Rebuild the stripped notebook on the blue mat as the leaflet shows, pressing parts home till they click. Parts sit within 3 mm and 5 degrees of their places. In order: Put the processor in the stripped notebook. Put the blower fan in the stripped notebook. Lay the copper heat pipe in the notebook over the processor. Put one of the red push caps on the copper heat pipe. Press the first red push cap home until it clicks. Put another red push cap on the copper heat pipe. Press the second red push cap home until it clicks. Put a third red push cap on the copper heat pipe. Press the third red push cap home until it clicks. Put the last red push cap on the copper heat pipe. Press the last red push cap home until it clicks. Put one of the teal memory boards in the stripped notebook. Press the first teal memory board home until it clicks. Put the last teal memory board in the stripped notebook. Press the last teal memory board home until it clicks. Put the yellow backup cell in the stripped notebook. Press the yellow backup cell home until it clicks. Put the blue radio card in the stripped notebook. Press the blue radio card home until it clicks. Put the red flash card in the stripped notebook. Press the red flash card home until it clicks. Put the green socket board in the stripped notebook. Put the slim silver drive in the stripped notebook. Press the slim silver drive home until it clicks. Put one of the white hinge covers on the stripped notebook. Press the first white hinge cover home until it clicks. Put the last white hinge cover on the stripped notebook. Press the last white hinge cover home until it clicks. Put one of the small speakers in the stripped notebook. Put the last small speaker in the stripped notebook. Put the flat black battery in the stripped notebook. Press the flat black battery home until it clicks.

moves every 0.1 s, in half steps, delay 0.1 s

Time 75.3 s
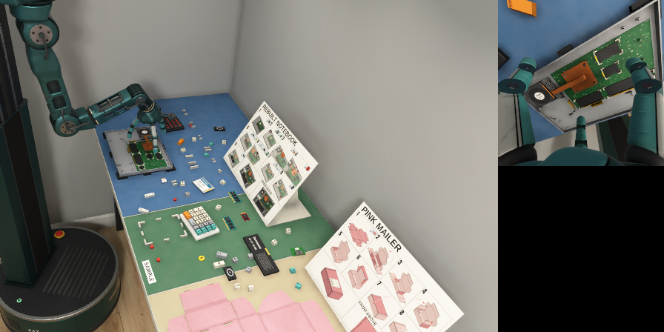C537 R436771629500600500443500418148t500415653i572542653m428542653e371729582

R500500506500492500500t500513500i496497499m504497500
R501502517500476500500t500514500i491495500m509495500
R500502527498460499500t500511499i491495499m510494499
R499502537500448500500t500506499i491495499m509495499
R500502546500438500500t500505500i491495500m510494500
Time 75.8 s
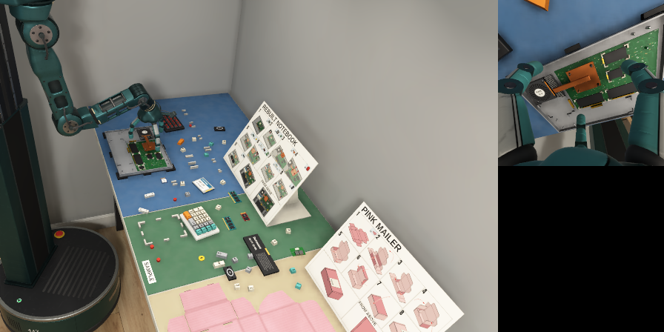C537 R436771632500600500457500410131t500428653i564537653m436537653e374729583

R501504551500428500500t500505500i490494500m511494500
R500504554500422500500t500505500i489494500m511494500
R499504556502420501500t500506500i490494500m510494500
R499502556501420503500t500507500i490494500m511494500
R499502556499420502500t500508500i490494500m511494500
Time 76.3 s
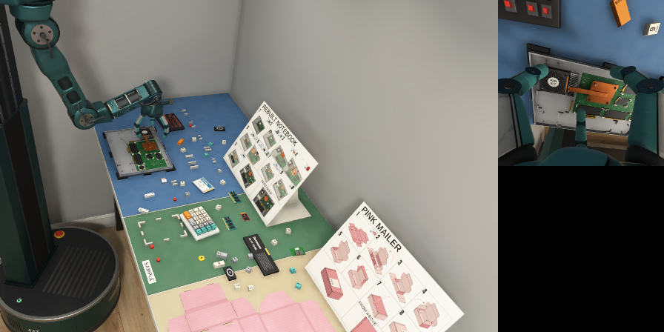C537 R436772645501600500521500402102t500436652i550529652m451528652e386725592

R500502554500424500500t500509500i490494497m510494496
R500504548502432501500t500509500i490494492m510494490
R500502540502442501500t500509500i490494488m511494486
R501500532500452500500t500510497i489494487m510494488
R499500523500468500500t500512492i490494491m510494493
